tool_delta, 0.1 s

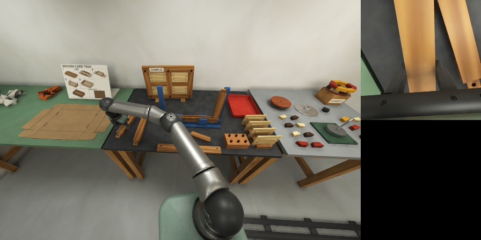R -383 634 533, 2 99 15, 94 3 -33, 45. Base. Head -9 47. Camera 705, 0 73 68, 100 0 0

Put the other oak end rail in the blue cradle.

R513528489502517497490 B500500500
